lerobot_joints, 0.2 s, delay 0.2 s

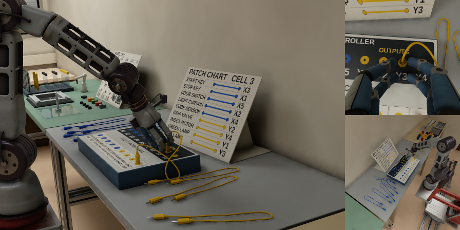R joints 25 0 129 28 29 37, 757 -143 85, 45 4 -89, 9 -100 0, 19, tips 18 -17 147, 18 17 147, -18 16 146, -18 -16 147. Torso joints 195. Base. Camera 201 -1403 510, 42 88 -23, 90 -44 -6
{"j1.pos": 25.2, "j2.pos": 0.5, "j3.pos": 129.3, "j4.pos": 27.9, "j5.pos": 29.3, "j6.pos": 37.4, "grip.pos": 15, "thumb_x.pos": 18.0, "thumb_y.pos": -17.5, "thumb_z.pos": 146.8, "index_x.pos": 18.4, "index_y.pos": 17.5, "index_z.pos": 146.5, "middle_x.pos": -18.4, "middle_y.pos": 16.3, "middle_z.pos": 146.3, "ring_x.pos": -18.4, "ring_y.pos": -15.9, "ring_z.pos": 146.7, "t1.pos": 194.8, "forward.pos": 0.0, "left.pos": 0.0, "turn_left.pos": 0.0}

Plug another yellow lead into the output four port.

{"j1.pos": 23.9, "j2.pos": -2.3, "j3.pos": 123.2, "j4.pos": 17.7, "j5.pos": 39.0, "j6.pos": 49.1, "grip.pos": 15, "thumb_x.pos": 17.9, "thumb_y.pos": -17.2, "thumb_z.pos": 146.6, "index_x.pos": 18.4, "index_y.pos": 17.7, "index_z.pos": 146.4, "middle_x.pos": -18.4, "middle_y.pos": 17.0, "middle_z.pos": 146.2, "ring_x.pos": -18.4, "ring_y.pos": -16.6, "ring_z.pos": 146.6, "t1.pos": 194.9, "forward.pos": 0.0, "left.pos": 0.0, "turn_left.pos": 0.0}
